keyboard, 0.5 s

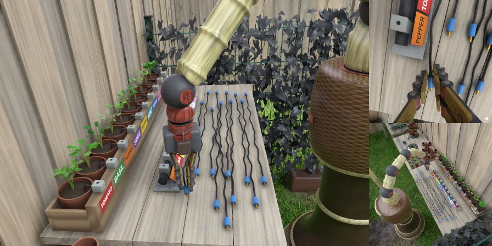R -37 522 661, -2 100 5, 99 1 15, 12. Base. Camera 579, -3 45 89, 100 7 0

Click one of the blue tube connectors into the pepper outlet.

> d3 r19 w16 i19 q32 j9 x12
